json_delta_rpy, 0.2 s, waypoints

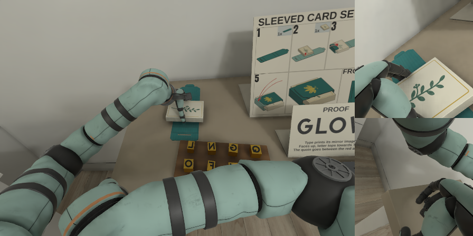R 294 250 34, 1 1 -100, 64 77 2, 28, tips 13 11 90, 13 67 91, 5 36 62. L 641 212 23, 6 -26 -97, -97 -23 0, 81, tips 13 9 103, 18 -90 104, 4 -88 106. Base. Head 22 30. Camera 225 35 439, 63 32 -70, 36 -93 -10

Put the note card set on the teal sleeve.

{"right": {"position": {"x": -0.3, "y": 0.2, "z": 0.0}, "thumb": {"thumb_x": -0.1, "thumb_y": 0.0, "thumb_z": -0.1}, "index": {"index_x": 0.2, "index_y": -0.2, "index_z": 0.0}, "middle": {"middle_x": 0.0, "middle_y": 0.0, "middle_z": 0.8}}, "left": {"position": {"x": 0.9, "y": -1.4, "z": -6.0}, "rotation": {"roll": 0.0, "pitch": 0.1, "yaw": 0.6}, "grip": 0.87, "thumb": {"thumb_x": -2.1, "thumb_y": -8.1, "thumb_z": 1.0}, "index": {"index_x": -0.7, "index_y": 11.5, "index_z": 3.0}, "middle": {"middle_x": 0.3, "middle_y": 11.8, "middle_z": 0.9}}}
